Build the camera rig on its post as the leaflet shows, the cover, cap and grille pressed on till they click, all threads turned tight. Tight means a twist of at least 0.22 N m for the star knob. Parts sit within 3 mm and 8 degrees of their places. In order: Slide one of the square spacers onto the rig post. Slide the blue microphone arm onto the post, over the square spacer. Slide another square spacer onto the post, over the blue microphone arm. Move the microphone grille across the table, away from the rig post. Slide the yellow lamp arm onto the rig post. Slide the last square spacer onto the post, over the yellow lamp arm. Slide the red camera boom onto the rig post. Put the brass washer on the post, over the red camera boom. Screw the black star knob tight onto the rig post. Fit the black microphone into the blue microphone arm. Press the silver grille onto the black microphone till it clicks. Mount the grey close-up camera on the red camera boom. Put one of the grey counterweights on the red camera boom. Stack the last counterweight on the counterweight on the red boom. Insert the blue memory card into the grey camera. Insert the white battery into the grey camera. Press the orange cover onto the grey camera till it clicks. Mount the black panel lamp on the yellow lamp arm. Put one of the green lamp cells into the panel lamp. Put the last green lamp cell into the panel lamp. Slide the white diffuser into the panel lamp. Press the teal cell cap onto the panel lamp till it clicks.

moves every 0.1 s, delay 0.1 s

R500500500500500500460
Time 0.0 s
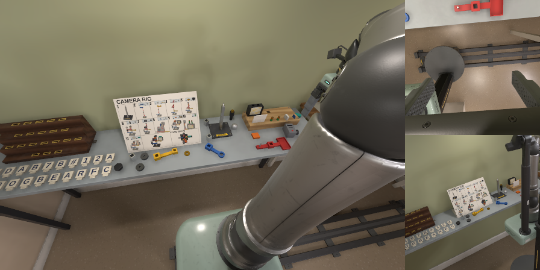C549 R603586349500600500599500517110e546522279

R496500500500501500460
R488499500499502500460
R476501501498505500468
R464507501497508500500
R455512501497509499500
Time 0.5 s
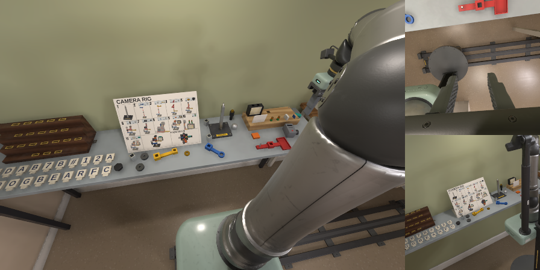C549 R596587349500600498599500511042e544521277

R450515502497510498500
R448517502496510497500
R449518501496510497500
R449518501497510496500
R450519502498510495500
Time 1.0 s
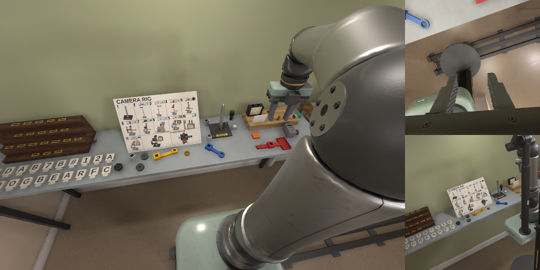C549 R568596350505599491600495493042e538520271

R450519502498510494500
R450519502499509494500
R450520502500509493500
R450520503501509493500
R450520502502508493500
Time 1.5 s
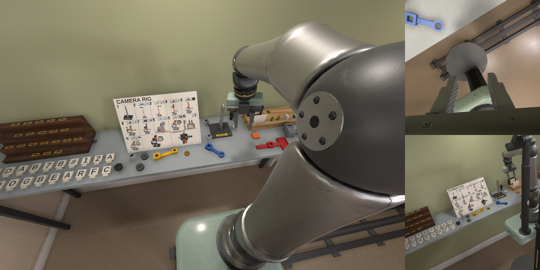C549 R540607351516598487595482475042e536520272

R451519502503508492500
R452520503504507492500
R451521504504507493500
R451520503505506493500
R451520504506506492500
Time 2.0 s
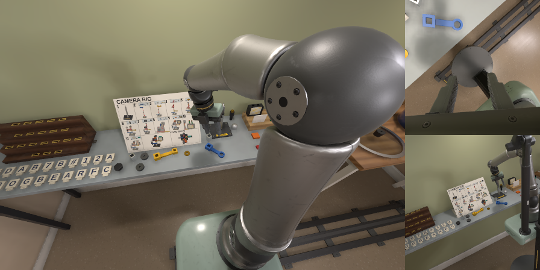C549 R513618352529595490587470461042e532522283

R450521504508505493500
R451521504508505494500
R451521503509504494500
R451521504510504494500
R451521504510503495500
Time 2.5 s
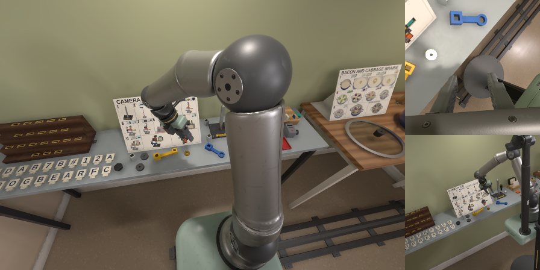C550 R485630354541591502578465448042e520528300

R451521505510503496500e466522524
R451521505511502497500
R451522505511502497500
R450522504511501498500
R450522505512501499500
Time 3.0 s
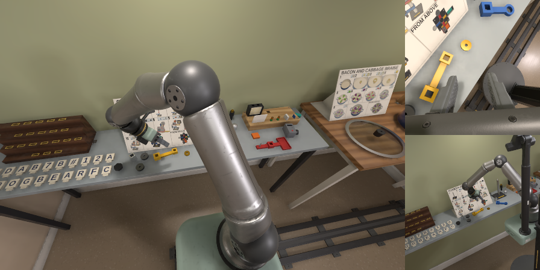C549 R458641357549586517572471438042e500541312

R451522505512500500500
R451523505512500500500
R451523505512500501500e461535500
R450523505512499502500
R452524505511498502500
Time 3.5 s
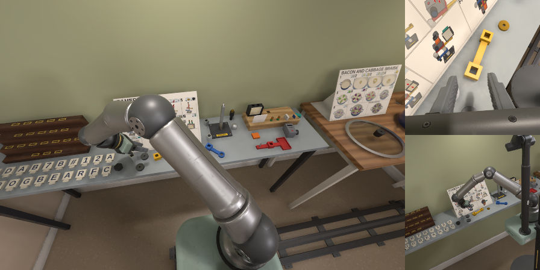C549 R430654359549580535572485432042e477559314

R453525505511498502500
R462522504509498502500
R475518503507498502500
R487511503504499502500
R495504502
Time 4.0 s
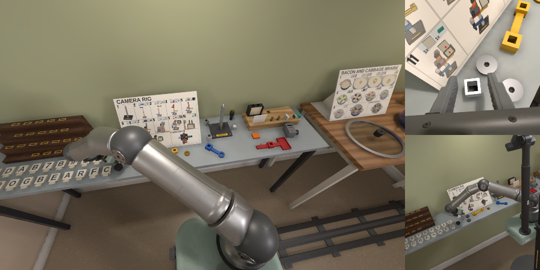C549 R410666361546574549574499432042e460579309

hold
hold
hold
R501501501
R502507500500498500500
R504514500500497500500
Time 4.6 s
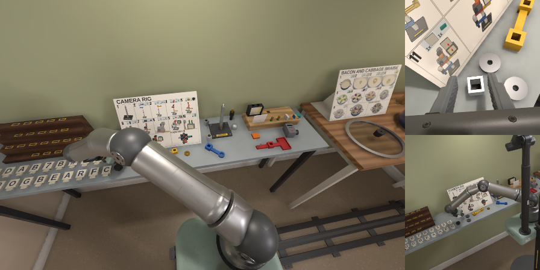C549 R409667361545574549574500433042e459580309

R503519500
R501520500
R500517499
R500512499
R500506500
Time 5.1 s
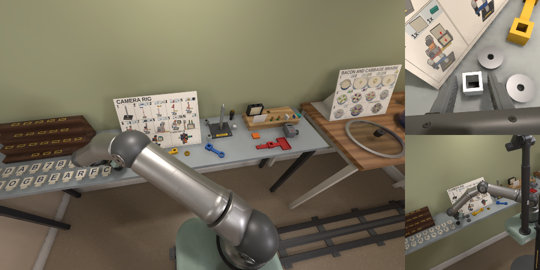C549 R411676361544574550575500434042e458583309

hold
hold
R500500500500500500460
R500500500500500500460
R500500500500500500474
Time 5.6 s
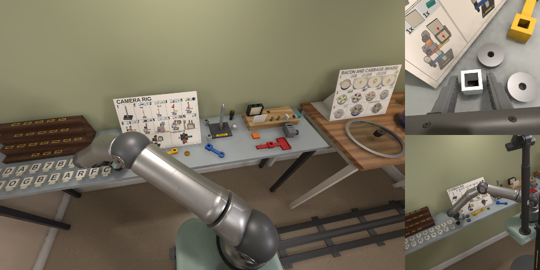C549 R411677361544574550576500434026e457584309

hold
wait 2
R500490500e504494502
R501479501500499500500e508485502
R509473504500495500500e514472502
R518471509500491500500
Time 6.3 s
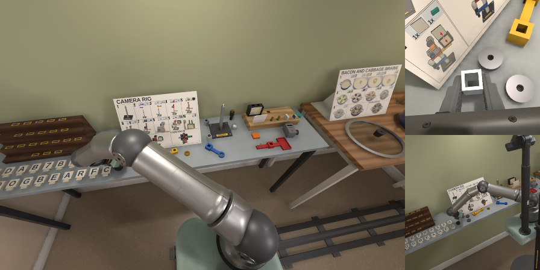C550 R411673361543574551576500435025e459581310

R528469514500489500500
R535469517500487500500
R540471518500486500500
R542474519499487500500
R542476519499487500500
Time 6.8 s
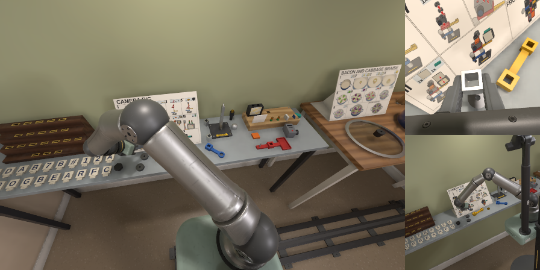C549 R427657369531574560589500454025e475557310

R542477520500486500500
R543477519500486500500
R543478519500487499500
R543479520500487499500
R543480520500486500500
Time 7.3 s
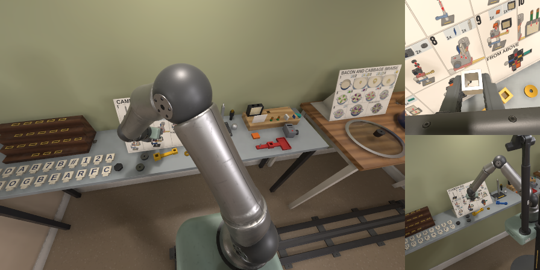C549 R450644380514574565598500479025e498538306

R544481520500486500500
R544481519500487500500
R544481519500486500500
R544482519500487500500
R545483520500490500500
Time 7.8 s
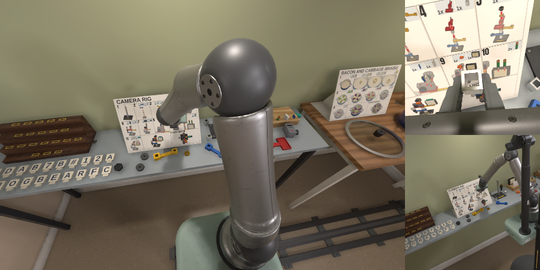C549 R475633391496574567600500506025e517528299

R546483520500493500500
R547483520
R547483520
R547485520
R548486520e531501503
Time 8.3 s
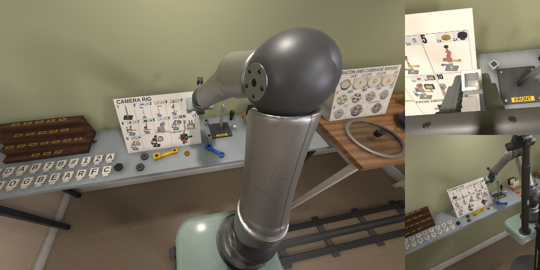C549 R500624402489574566599500517025e531525296

R549487520e530503503
R548489520e530504505
R543492518e529505506
R535497514e525505507
R521504508e514505507
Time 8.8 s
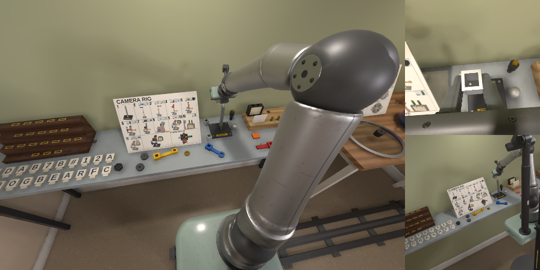C550 R526617413489574566599500517025e548527298

R509510504e505504507
R503508501e500502504
Re499500501
hold
R500500500
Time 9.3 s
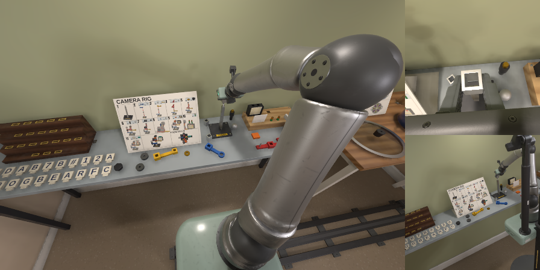C549 R532620415489574566599500517025e552528301

R500501500
R500508500
R500516500
R499517500500499501500
R499515500
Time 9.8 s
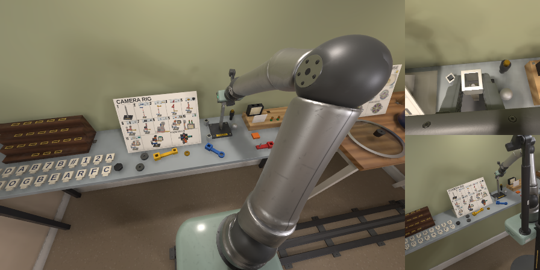C550 R532625415489574566599500517025e551529303

R501518500501500500500
R499523500
R500529501
R500531500
R499534500
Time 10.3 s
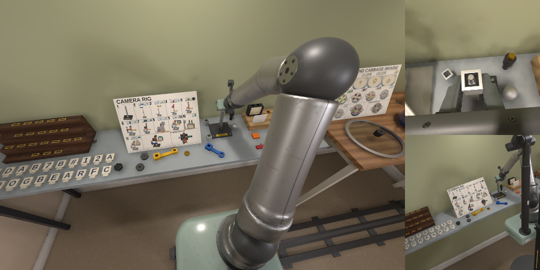C549 R532637415488574566598500518025e548531310

R500534500
R500533501
R500533500
R500534500
R499534500
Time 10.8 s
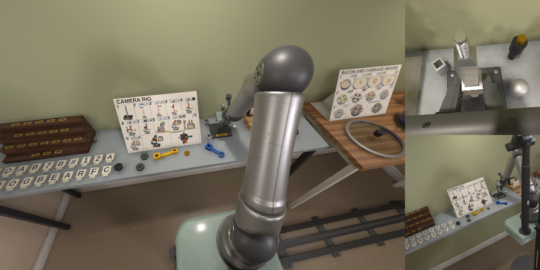C549 R532656415488574567598500518025e542538322

R499534500
R500533500
R500527500
R500519500
R500510500
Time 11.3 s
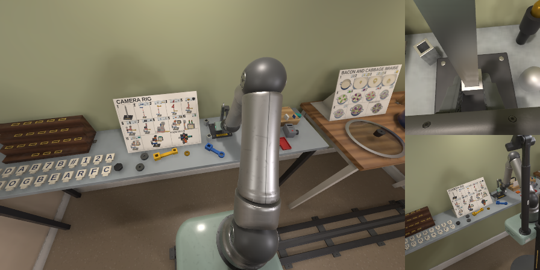C549 R532673415488574567598500517025e539548334

hold
hold
R500501500499500500510
R500501500499500500507
hold
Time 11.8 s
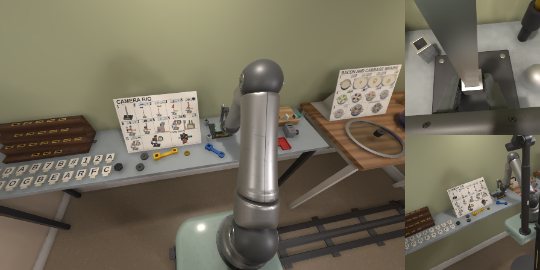C549 R532674415488574566598500517035e539550335

hold
R500496497
R501489492
R503483485
R504479480499499500500
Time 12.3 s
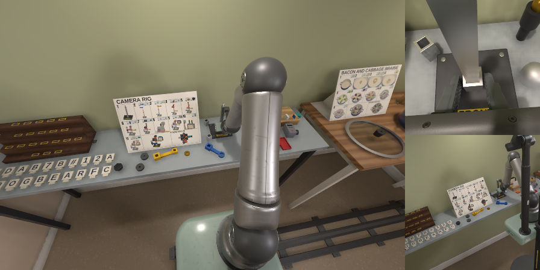C550 R532671412488574566598500517032e539548333

R499479478497495500518
R493483478494489499500
R489487478492486498500
R486490478491485497500
R484493478491485497500
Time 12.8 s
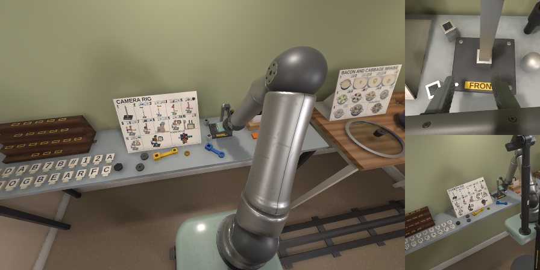C549 R529662400480580556594500533050e548538321

R483495479492485496500
R482497479492485496500
R480499479492485496500
R482503480493485495500
R482507481493485495500
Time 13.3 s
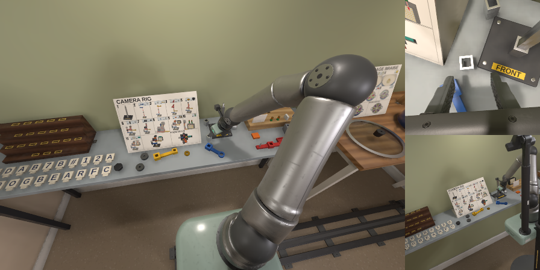C549 R519660388474589536581500558050e566540316

R483513483493485495500
R487519486493485494500
R491521489494486494500
R496521493495488494500
R498515497496491496500
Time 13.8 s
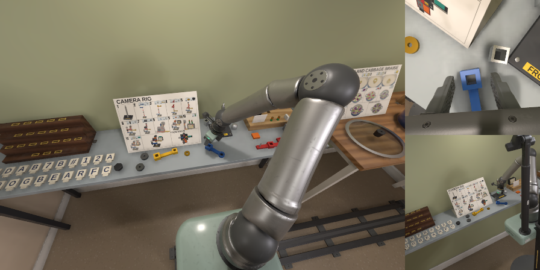C549 R513669380477596518562500578050e570547323

R499507499
hold
hold
hold
R500506500
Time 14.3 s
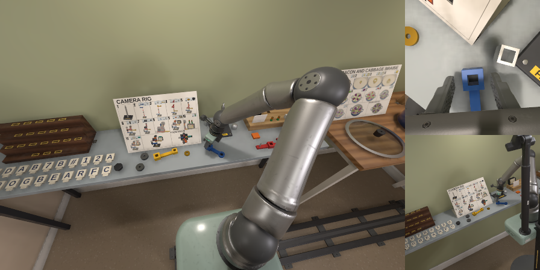C550 R512672380479597514557501582050e570550327

R500512500
R500516500
R500516500
R500513500
R500509500
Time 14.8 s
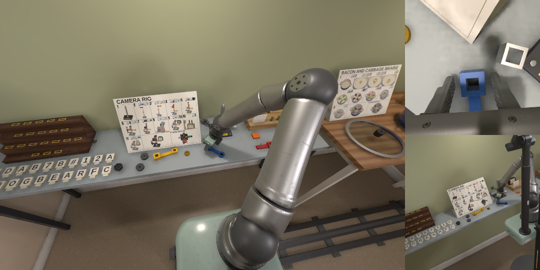C550 R512679380478597514557501582050e568553331

R500504500
hold
R500500500
R500500500500500499460
R500500500500500499460
R500500500500500500461
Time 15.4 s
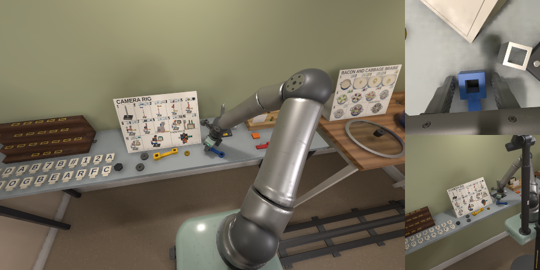C549 R512680380479597514557500582039e567554332

hold
R500500500
hold
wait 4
R500493500500503500500
R500487500500507500500
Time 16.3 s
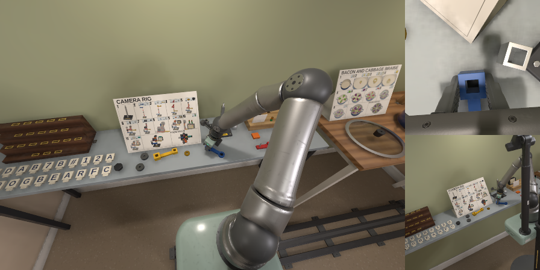C549 R512680380479597514557500582033e567554332

R501485500500512500500e491486490
R501487501500516500500e486484490
R501488501500518500500e481483489
R501488501500519500500e480484489
R502488500500519500500e481485488
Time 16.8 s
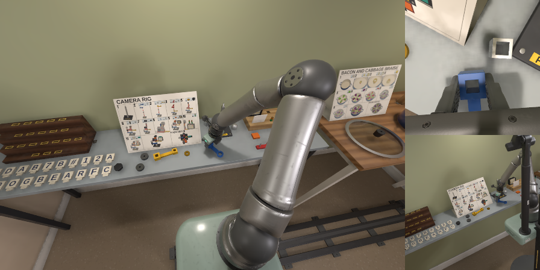C549 R513673380483597519576500565033e560546327

R503488500500518500500e481486488
R503488500500518500500e482487488
R503488500500518499500e483488489
R503488499500519499500e485489489
R503488499500519500500e486490488
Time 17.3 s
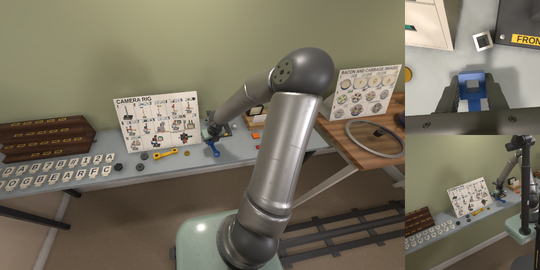C549 R514667380491597524594500535033e550538320

R505488499500518500500
R505489498500518500500
R506490497500518500500
R507490497500518500500
R509492496500519500500
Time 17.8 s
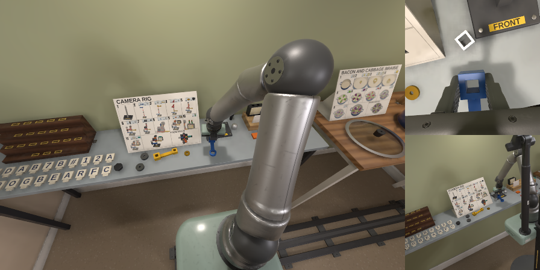C549 R517660379500597526600500499033e543533314

R510496495500519500500
R511501495500518499500
R510505496500518499500
R508509497500518500500
R506510497500518500500
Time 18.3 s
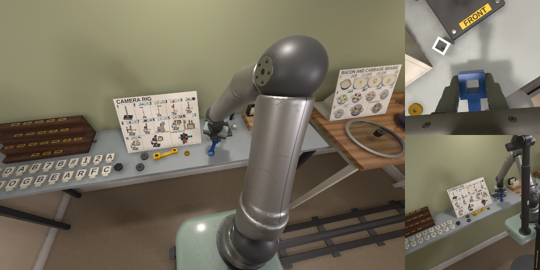C549 R522659377510597524593500464033e538531311

R505511497500519500500
R505511497500519500500
R504511498500518500500e494506511
R503511498500518500500
R503512498500518500500
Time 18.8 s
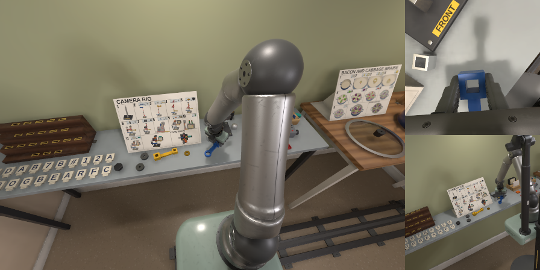C549 R525665375517597519575500433033e533534316

R502512498500518500500
R502512499500518500500
R502512498500519500500
R501512498500519500500
R501512499500518500500
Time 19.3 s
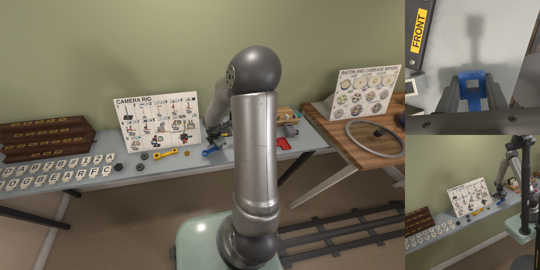C550 R527672374523597512546500411033e527539322

R501512499500518500500
R500511498500517500500
R500506499500510500500
R500502500500503500500
hold
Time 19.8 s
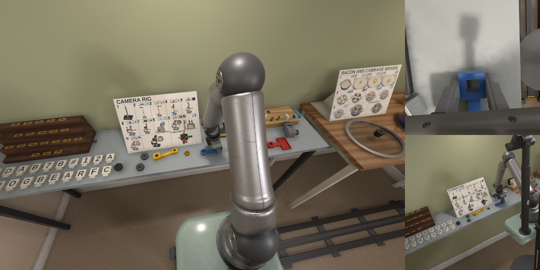C550 R527678374526597504518500402033e524543327

R500500500
R500500500
R500505500
R501509500500500501500
R501506500
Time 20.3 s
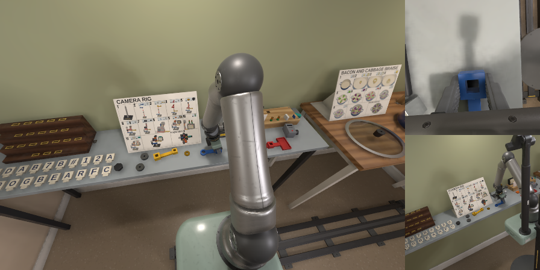C549 R527680374525597504517500402033e523544327

hold
R500500500
hold
R500500500500500500510
R499500500500500500508
hold
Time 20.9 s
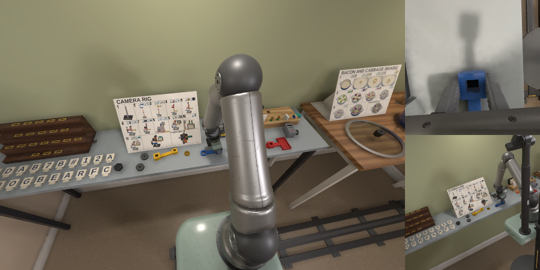C549 R527681374525597504517500402033e523545328

R500500500
R501499500
R500491500
R499484500499500501500
R498485499498500507500
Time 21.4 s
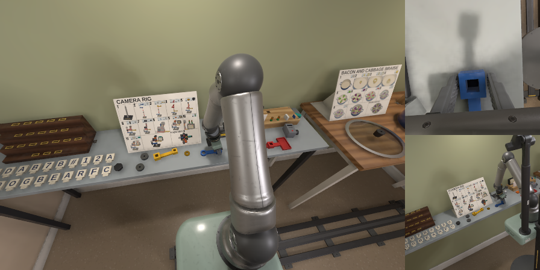C550 R527679374525597504517500401041e524544327

R497489499498500513509
R497491499497500517500
R496492499497500519500e550499497
R497492500497500519500
R497492500496500519500
